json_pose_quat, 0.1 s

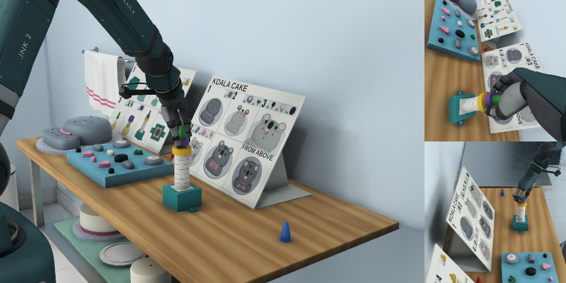R 607 235 967, 12 -16 -98, 79 61 0, 28, tips 14 24 124, 21 67 125, 4 67 125. Base. Camera -116 -687 1285, 64 72 -27, 75 -66 1
{"arm": {"position": [0.607, 0.235, 0.967], "rotation": [0.088, 0.440, 0.892, -0.044], "gripper": 0.028, "thumb": [0.014, 0.024, 0.124], "index": [0.021, 0.067, 0.125], "middle": [0.004, 0.067, 0.125]}, "base": [0.000, 0.000, 0.000]}

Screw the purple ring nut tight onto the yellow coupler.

{"arm": {"position": [0.608, 0.234, 0.967], "rotation": [0.022, 0.532, 0.846, -0.014], "gripper": 0.013, "thumb": [0.016, 0.034, 0.122], "index": [0.021, 0.060, 0.124], "middle": [0.004, 0.062, 0.124]}}
